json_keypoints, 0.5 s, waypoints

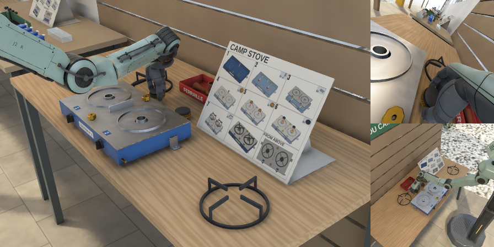R 738 187 870, 0 0 -100, 31 95 0, 49, tips 20 22 148, 28 91 150, 5 90 150, -16 84 146. Base. Camera -80 -1112 1558, 52 71 -47, 79 -61 -6
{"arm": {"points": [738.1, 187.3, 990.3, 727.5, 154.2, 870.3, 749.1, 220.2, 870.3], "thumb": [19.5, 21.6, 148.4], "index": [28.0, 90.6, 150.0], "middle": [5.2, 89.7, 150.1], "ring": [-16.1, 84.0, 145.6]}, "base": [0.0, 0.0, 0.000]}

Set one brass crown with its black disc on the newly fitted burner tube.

{"arm": {"points": [688.2, 206.2, 1047.5, 675.4, 182.3, 927.4, 700.7, 230.6, 927.5], "thumb": [21.4, 46.0, 143.5], "index": [27.2, 74.8, 147.1], "middle": [5.7, 81.9, 148.3], "ring": [-16.2, 83.9, 145.6]}}
